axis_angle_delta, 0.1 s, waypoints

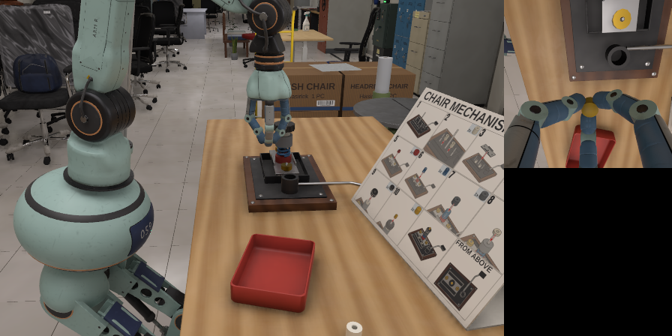R 359 -41 1006, 0 2 -100, 93 -35 -1, 11, tips 0 -12 146, 13 7 146, -11 7 145. Base. Camera 454 -907 1304, -14 91 -39, 99 15 0

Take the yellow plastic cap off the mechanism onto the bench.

position: -0.6 -4.2 -3.5; rotation: -0.01 -0.01 -1.00 26.8; gripper: 0.0; thumb: 0.0 1.7 -0.9; index: -2.1 -1.3 -1.4; middle: 1.8 -0.9 -1.1
base: 0.0 0.0 0.0
